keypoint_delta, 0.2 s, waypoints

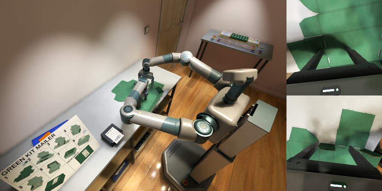R 61 942 1031, 3 100 -2, 88 -4 -48, 128. L 30 970 817, 1 100 -1, 50 0 87, 103. Base. Camera 1845, 3 73 68, 100 -4 0

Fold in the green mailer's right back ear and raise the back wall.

R502482499517509491515487490 L499519499506500500499499494 B500500500
